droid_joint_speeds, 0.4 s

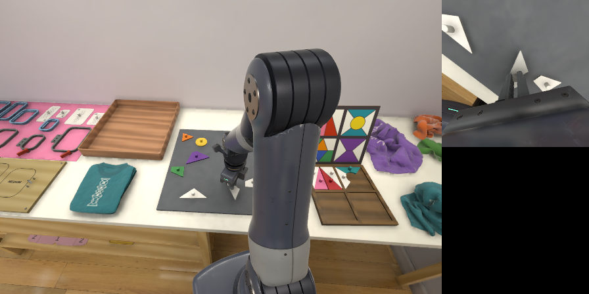R joints 5 29 112 0 39 130, 401 -26 51, 1 0 -100, 71 -70 1, 10. Torso joints 464. Base. Camera 18 131 690, 66 -19 -73, -28 -96 0

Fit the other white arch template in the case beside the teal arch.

[0.64, -0.09, -0.06, -0.02, 0.14, -1.78, 1.00, 0.000, 0.000, 0.000, 0.000]
